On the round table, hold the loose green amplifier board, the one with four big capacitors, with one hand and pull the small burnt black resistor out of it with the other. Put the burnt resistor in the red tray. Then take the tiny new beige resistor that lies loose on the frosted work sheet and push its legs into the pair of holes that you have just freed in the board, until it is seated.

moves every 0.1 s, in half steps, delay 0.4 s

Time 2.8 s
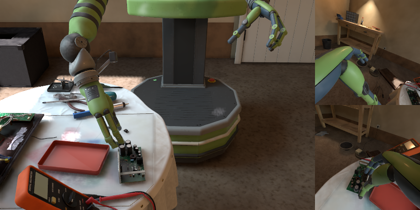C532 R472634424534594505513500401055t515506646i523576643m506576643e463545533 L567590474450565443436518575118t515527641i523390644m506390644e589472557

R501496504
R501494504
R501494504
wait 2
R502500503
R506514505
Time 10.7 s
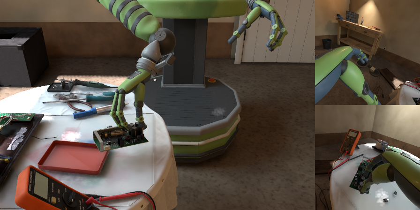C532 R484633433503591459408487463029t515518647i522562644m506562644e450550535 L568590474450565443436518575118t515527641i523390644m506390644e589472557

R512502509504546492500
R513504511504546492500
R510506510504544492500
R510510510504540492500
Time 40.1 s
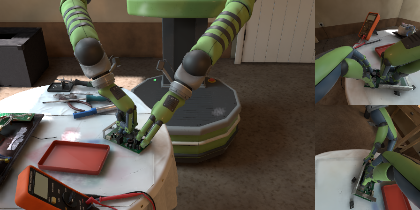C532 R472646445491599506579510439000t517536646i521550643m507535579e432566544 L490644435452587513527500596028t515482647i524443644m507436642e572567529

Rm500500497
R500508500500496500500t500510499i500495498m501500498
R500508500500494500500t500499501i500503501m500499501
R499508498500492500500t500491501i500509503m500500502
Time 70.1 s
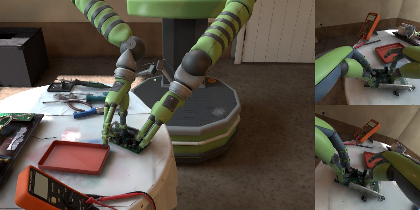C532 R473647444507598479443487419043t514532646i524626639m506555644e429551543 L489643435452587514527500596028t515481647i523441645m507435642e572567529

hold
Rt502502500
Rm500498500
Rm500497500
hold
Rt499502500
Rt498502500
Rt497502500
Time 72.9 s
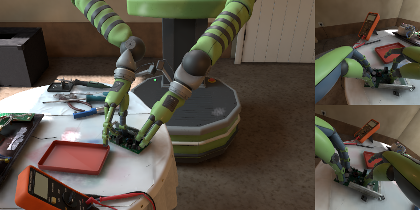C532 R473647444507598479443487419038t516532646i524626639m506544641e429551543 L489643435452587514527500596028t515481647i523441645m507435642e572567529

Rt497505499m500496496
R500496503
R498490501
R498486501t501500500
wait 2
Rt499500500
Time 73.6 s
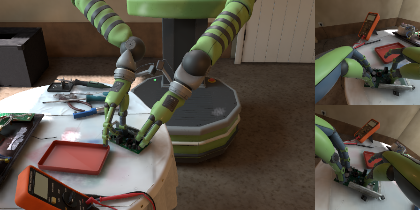C532 R473647444507598479443487419038t515532646i524626639m506544640e429551543 L489643435452587514527500596028t515481647i523441645m507435642e572567529

hold
hold
R501478502500502500500
R502462503500506500500e497488500
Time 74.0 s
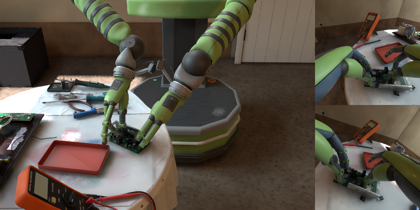C532 R473645444507598479443487419038t515531646i524626639m506541638e428550544 L489643435452587514527500596028t515481647i523441645m507435642e572567529

R505460506500516497500 Le496514505
R507474510499528496500
R506484511498536494500
R507494512498540494500 Lt501477499i497520492
R507498512500540493500
R508500514500540493500e524522489
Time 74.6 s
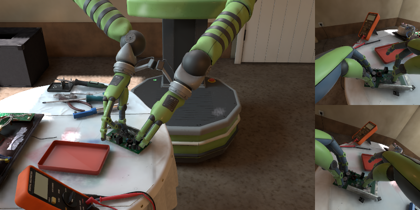C532 R473641445506598479439487422038t515531646i524626639m506541638e428548543 L489643435452587514527500596028t515481647i523441645m507435642e573567529

R507500512501538494500
R506498511502536496500 Li497519492
R506498508503530498500 Lt502473500i496521490m499507498
R506500508504526499500
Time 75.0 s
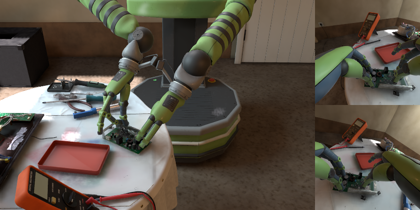C532 R474640447506597476421490440038t515531646i524626639m506541638e431550542 L489644435452586515528499596028t515481647i524441645m507435642e572567529

hold
R504500502504510502500
hold
hold
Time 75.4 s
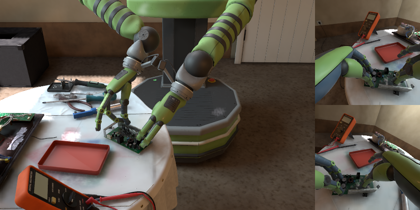C532 R474639448506596473411493454038t515531646i524626639m506541638e433552541 L490644435451586516528498596027t515480647i524441645m506435642e573568529

hold
hold
Ri500485505m500510503
Ri501484506m500509502
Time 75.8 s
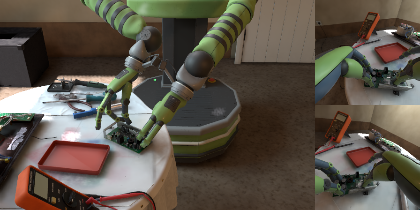C532 R475639448506596474410494458038t515531646i524626639m506541638e434552541 L490644435451586515528499596027t515481647i523442645m506435642e573568529

Ri504483505m500512504
R501500502502502506500t500501500i502483504m499515507
Ri501483503m499515507
Ri499483502m499516506
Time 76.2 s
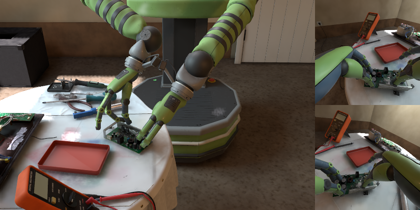C532 R475639448506596474410495458036t515531646i524618642m506546639e434552541 L490644435451586515528499596027t515481647i523442645m506435642e573568529

Ri498483501m500516505
Ri498483500m500517504
Ri498486499m500517503
Ri499491498m500517502
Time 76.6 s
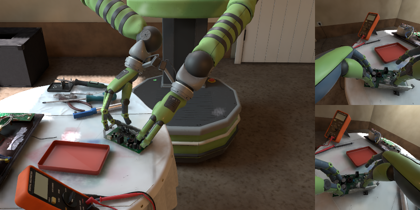C532 R475639448506596474409495458033t515532646i526596647m505563647e435552541 L490644435451586515528500596028t515481647i523442645m506435642e574568529

Ri499495498m500518501
Ri499496498m500518500
Ri500496498m499518499
Rm498518499
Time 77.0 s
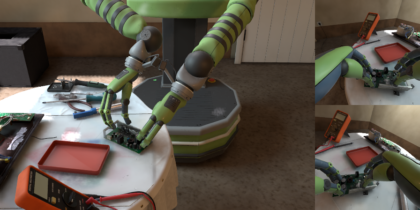C532 R475639448506596474409495458033t515532646i524576647m505585652e435552541 L490644435451586515528500596028t515481647i523442645m506435642e574568529

Rt506516499m497518497
Rm495518497
R497502502m493518496
Rm500518495
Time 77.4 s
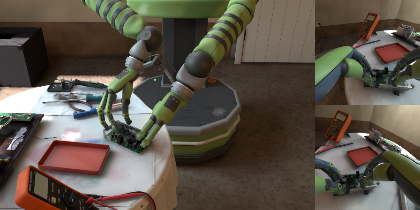C532 R475639448506596475410495457038t515532646i523571644m507600653e435552540 L490644435450585515528500596028t515481647i524442645m506435642e574568529

Rm503517494
R501500502t500501500m504517493
Rm502517492
Rm501515492
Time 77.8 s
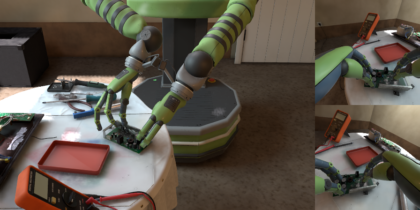C532 R475639448506597475409495458035t521548645i523570644m501624649e435552541 L490644435451586515528500596028t515481647i524442645m506436642e574568529

hold
hold
R501502502491502504500
R502504503481504504500
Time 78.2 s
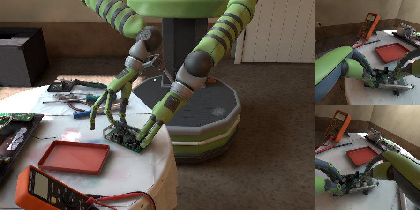C532 R475639449506597475409495458045t521549645i524570644m505647639e435552541 L490644435451586515528500596028t515481647i524442645m506436642e574568529

R503506508474504505500
R503506508471504504500
Lt500472499i497520491m500505498
hold
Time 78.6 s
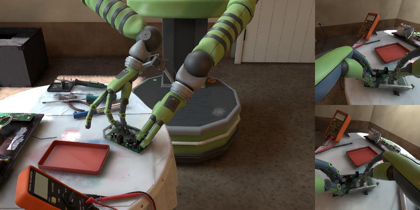C532 R475639448506596473409494459047t521549645i524570644m505650636e434552541 L490644435451586514528500596028t515481647i523442644m506436642e574568529

hold
R501498502498500501500
hold
hold
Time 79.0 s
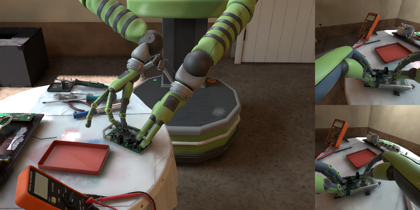C532 R475640449505592460408488462047t521549645i524570644m505650636e433554542 L490644435452586514528500596028t515481647i524442644m506436642e573567529

Rt502500500i500495500
hold
hold
hold
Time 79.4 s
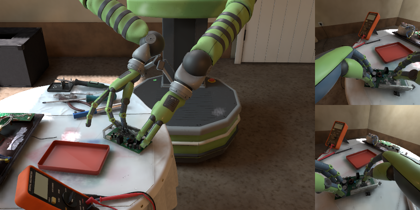C532 R475640449504591459408487462047t521549645i524570644m505650636e433554541 L490644435452587514527499596028t515481647i524442644m506436642e573567529

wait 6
R498498501
hold
R497500500
hold
hold
hold
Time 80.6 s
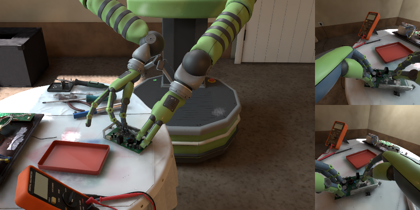C532 R475640449504591459408487462044t523548645i523565644m505650636e433553542 L490644435452587514527499596027t515481647i524442644m506436642e572567529

R500498500508498494500
R498498501517496490500e489502506
R494498499525494484500
R494502499529492481500
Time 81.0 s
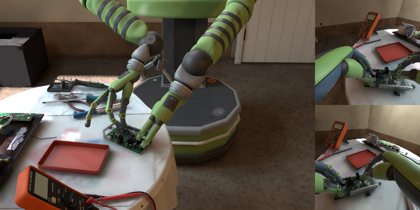C532 R475640448504591459408487462044t523548645i523565644m505650636e433554542 L490644435452587514527499596027t515481648i524442644m506436642e572567529

R496506498529492481500
R499510498525492484500
R500516500
R498518501508498494500
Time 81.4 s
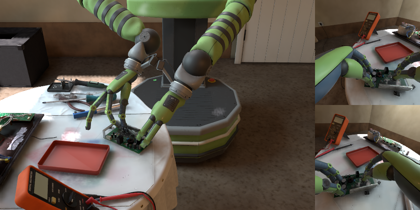C532 R474641449514595473409501458044t523548645i523565644m505650636e431553543 L490644435452587514527499596027t515481648i524442644m506436642e573567529

R501514502
hold
hold
hold
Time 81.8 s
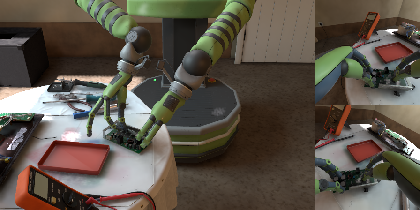C532 R475644449520596482411510456044t523548645i523565644m505650636e431555543 L490644435452587514527499596027t515481647i524442644m506436642e573567529

R501502504490502507500
R502504506484504512500
R504506505484504512500
R502506503
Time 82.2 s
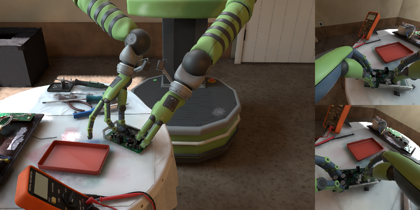C532 R475645449520596482411511456044t523548645i523565644m505650636e431555543 L490644435452587514527499596027t515481648i524442644m506436642e573567529

R501506502
R501504502
R501502502
hold
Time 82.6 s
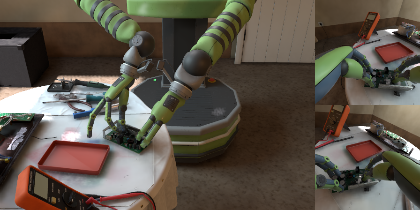C532 R475646449514596475410502457044t523548645i523565644m505650636e432555542 L490644435452587514527499596027t515481648i524442644m506436642e572567529

hold
R501502502t500499500
R500504500
R500506500
R500508500
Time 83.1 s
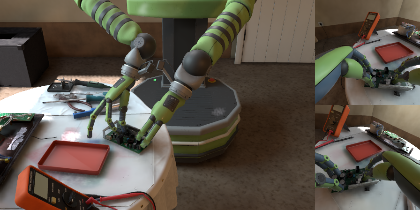C532 R475646450514596474409502458044t523548645i523565644m505650636e432556542 L490644435452587514527499596027t515481648i524442644m506436642e573567529

R501508502t501500500
hold
hold
R501506502
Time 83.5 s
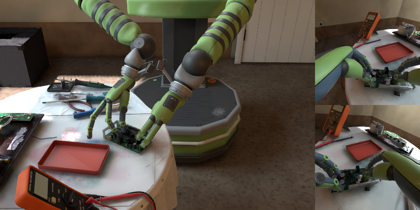C532 R475647449514596474409502458045t523548645i523565644m505650636e432556542 L490644435452587514527499596027t515481648i524442644m506436642e572567529

R502506503t499500501
hold
Rt498499501
Rt498501500
Rt498503499
Rt499506498
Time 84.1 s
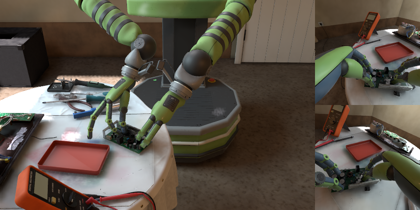C532 R475647450514595474409502458044t523549646i523565644m505650636e432556542 L490644435452587514527499596027t515481648i524442644m506436642e572567529

Rt500508498
Rt500504499i500496500
Rt500502500i499492500
Rt501500500i499491500
Rt501499501i499490499
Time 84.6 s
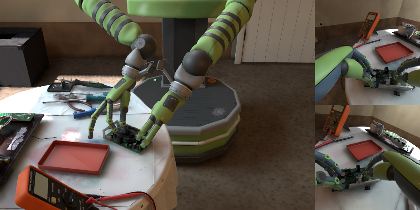C532 R475647450514595474410502457041t522552644i524565644m505650636e432556542 L490644435452587514527499596027t515481648i524442644m506436642e572567529

Rt501499500i498489497
Rt501500500i498490496
Rt502503500i498494497
hold
R504508505
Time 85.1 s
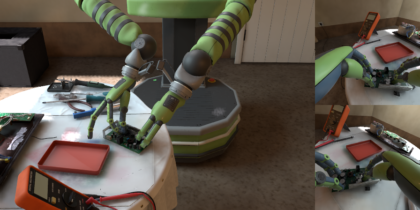C532 R475647449514595474409501458042t523548645i524560645m505650636e432556542 L490644435452587514527499596027t515481648i524442644m506436642e572567529

hold
Rt499501499i501503500
Rt498501498i501505500
Rt498506497
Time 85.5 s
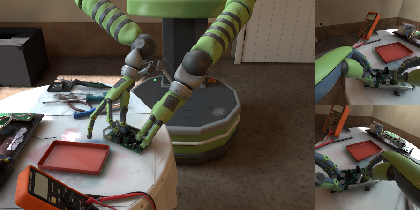C532 R475647449514595474409501458042t524548646i523559644m505650636e432556542 L490644435452587514527499596027t515481648i524442644m506436642e572567529

Rt498508497
Rt497499499i500499501
Rt497491501i499496501
Rt498483503i499493501
Rt499482503i498491499
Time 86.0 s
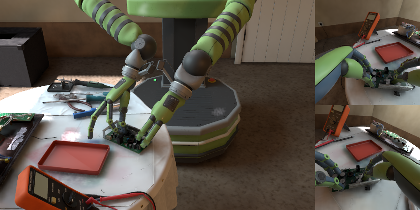C532 R475647450514595474410502457041t522551643i524564644m505650636e432556542 L490644435452587514527499596027t515481648i524442644m506436642e572567529

Rt500481503i499493498
Rt500479502i499497497 Lt502473499m500505499
Rt501482501i501505499
Rt500488500i501506500
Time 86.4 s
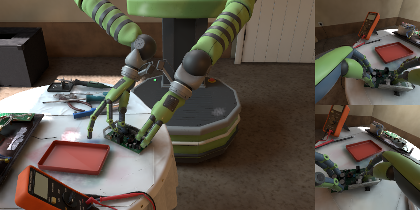C532 R474647449514595474409501458046t521543645i523558645m505650636e432556542 L490644435452587514527499596027t514481647i524442644m506435642e572567529

Rt500498499i502508502 Lt505473499
Rt499501499i502513504
Rt498500500i503515504
Rt497499500i502515504 Lt506473499i495520491
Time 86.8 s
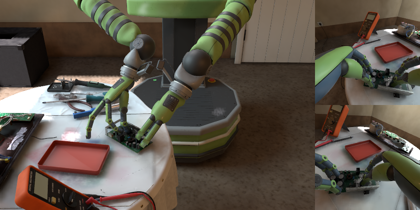C532 R474647450514596474409502458053t523535647i522555641m505650636e432556542 L490643435453587515528499596028t512481647i525443644m507435643e572567529

Rt498498500
Ri501511503
Ri501509503
Ri500507503
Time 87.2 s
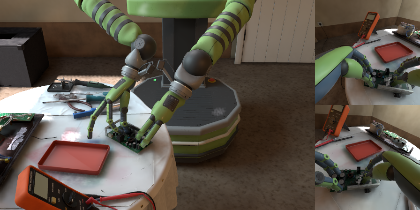C532 R475647450514596474409502458049t522542646i523561643m505650636e432556542 L490644435453587515528499596028t513481647i525442644m507435643e572567529

R500508503t499495500i500505503
R500510503t500495500i500504503
Rt501497500i501503502 Lt507473499m499506497
Rt501499500
R502510503t501500500i502505501
Rt501501500i502506501
Ri502507500
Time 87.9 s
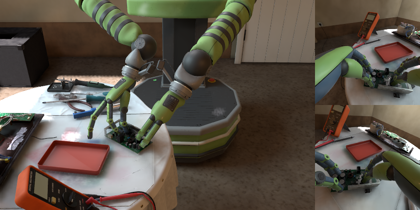C532 R475647450514595474409501458048t522542645i523560644m505650636e432556542 L490644435453587514528499596028t513481647i524442644m506435643e572567529

Rt499501500i501507500
Rt498501499i500506499
R500508503t497500500i499504500
R498508504t496500500i498501501
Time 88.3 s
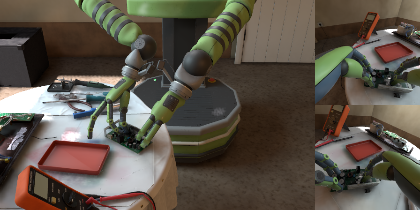C532 R475648450514595474409502458047t523544645i524561644m505650636e432556542 L490644435452587514528500596028t514481646i524442644m506435642e572567529

R495508506i498496502
Ri498493501
R495508506i500493501
Ri501494500e498512501
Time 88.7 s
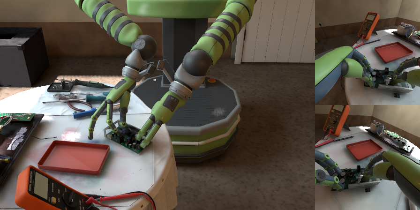C532 R475648450514595474410502457047t522546644i523564643m505650636e432556542 L490644435452587514528500596028t514481646i524442644m506435642e573567529

Ri502495500
Ri502498498
Ri502503499
Rt495495501i500497497
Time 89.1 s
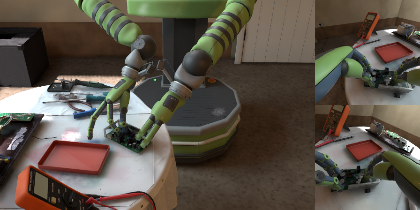C532 R475648449514595474409502458046t522544645i523558645m505650636e432556542 L490644435452587514528500596028t514481646i524442644m506435642e573567529

Rt495497502i498495497
Ri498496499
Rt495498502i497497501
Rt496500501i499499501 Lt507473500i496521491
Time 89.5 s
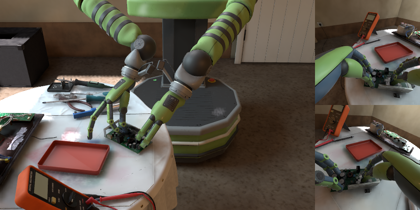C532 R475648450514595474409502458046t522543645i525558643m505650636e431557542 L490644435452587514528500596028t514481646i524442644m506435642e573567529

Rt497502500i499499502
Rt499505499i501500501
Rt500510497
Rt501511497i501498499
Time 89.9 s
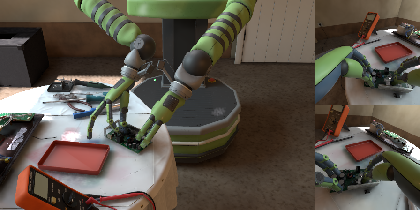C532 R474647449514595474409502458045t521543647i523556644m505650636e431557543 L490644435452587514528500596028t514481647i524442645m506435642e573567529

Rt502513497i500496498
Rt502514497i499494497
Rt502514497i498492496
Rt502513497i497489496
Rt502512497i496486495
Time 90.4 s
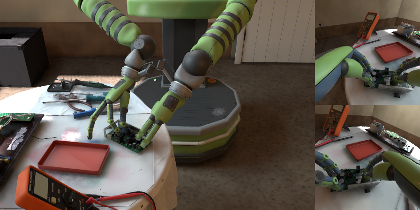C532 R475648450514595474410502457044t523546645i525559644m505650636e431557543 L489644435452587514528500596028t514481647i524442645m506435642e573567529

Rt502511498i496487496
R500496503t501510498i496488497
R501488504t501509499
R501482504t501507499
R501482504t502506499i499488496
R500486503t501500500i501489496
R501490502t500500501i501491496
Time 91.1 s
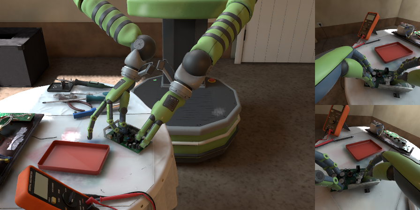C532 R474648450514595474410502457044t522545645i522558644m505650636e431557543 L489644435452587514528500596028t514481647i524442645m506435642e573567529

Ri502495498
Ri500499499
Ri499501500
hold
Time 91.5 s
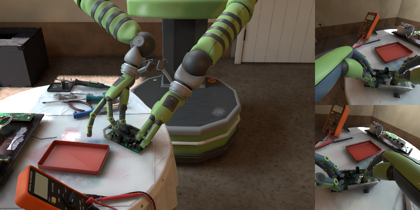C532 R474645450514596474409502458043t524544645i523555644m505650636e431555543 L489644435452587514528500596028t515481647i524442645m506435642e573567529

R500492503
R495478506
R490466510
R487460512t499500499
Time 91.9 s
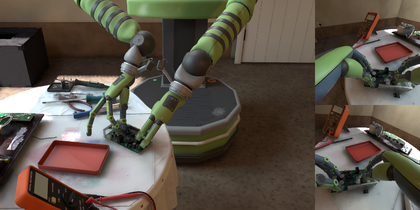C532 R474645450514596474409502458044t523545646i523558644m505650636e431555543 L489644435452587514528500596028t515481647i524442645m506435642e573567529

R487464509
R489472508e483486510
R492480506e491498504
Re494498505
